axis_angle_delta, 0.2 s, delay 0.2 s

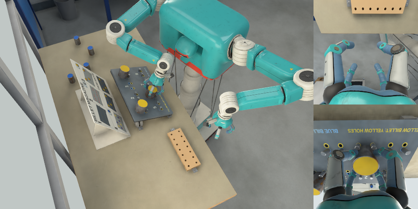R 339 -26 105, 33 -11 -94, 87 43 25, 52, tips 0 -32 123, 32 0 122, 0 33 123, -33 0 123. L 324 402 216, 1 1 -100, 43 -90 0, 70, tips 0 42 123, 42 0 123, 0 -42 123, -42 0 123. Base. Camera 926 605 1303, -38 -38 -84, -71 70 0

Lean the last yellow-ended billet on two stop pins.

right position: -0.2 0.0 -0.1; rotation: -0.20 0.95 0.24 0.2; gripper: 6.6; thumb: 0.0 -0.9 0.0; index: 0.9 0.0 0.0; middle: 0.0 0.9 0.0; ring: -0.9 0.0 0.0
left position: 0.0 0.0 0.0; gripper: 7.0; thumb: 0.0 0.0 0.0; index: 0.0 0.0 0.0; middle: 0.0 0.0 0.0; ring: 0.0 0.0 0.0
base: 0.0 0.0 0.0
